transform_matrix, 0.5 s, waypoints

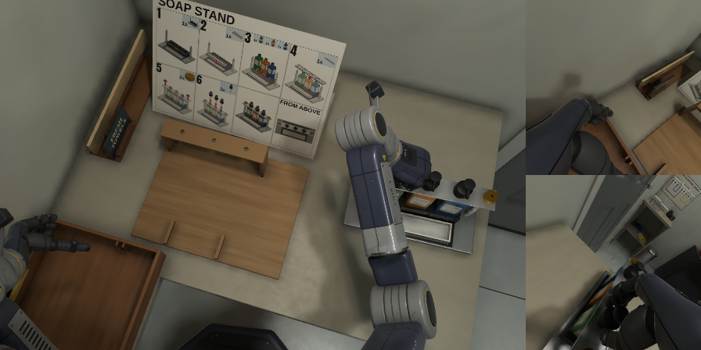R 549 -321 155, 0 0 -100, 1 -100 0, 28, tips 14 25 125, 24 68 125, 6 68 126, -10 42 57, -22 41 52. L 341 304 197, 36 -56 -75, -44 -81 39, 96, tips 15 12 123, 21 -106 124, 4 -106 125, -13 -107 122, -28 -104 102. Base. Camera 173 -94 1072, 35 5 -94, 12 -99 -1
right matrix: 1.000 0.012 -0.002 0.549 0.012 -1.000 -0.001 -0.321 -0.002 0.001 -1.000 0.155; gripper: 0.028; thumb: 0.014 0.025 0.125; index: 0.024 0.068 0.125; middle: 0.006 0.068 0.126; ring: -0.010 0.042 0.057; little: -0.022 0.041 0.052
left matrix: 0.821 -0.441 0.362 0.341 -0.189 -0.808 -0.558 0.304 0.538 0.390 -0.747 0.197; gripper: 0.096; thumb: 0.015 0.012 0.123; index: 0.021 -0.106 0.124; middle: 0.004 -0.106 0.125; ring: -0.013 -0.107 0.122; little: -0.028 -0.104 0.102
base: 0.000 0.000 0.000

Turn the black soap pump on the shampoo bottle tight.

right matrix: 1.000 0.021 -0.003 0.548 0.021 -1.000 -0.001 -0.322 -0.003 0.001 -1.000 0.155; gripper: 0.047; thumb: 0.015 0.016 0.125; index: 0.024 0.078 0.125; middle: 0.006 0.078 0.126; ring: -0.010 0.040 0.064; little: -0.021 0.040 0.055
left matrix: 0.821 -0.441 0.362 0.340 -0.189 -0.808 -0.558 0.303 0.539 0.390 -0.747 0.197
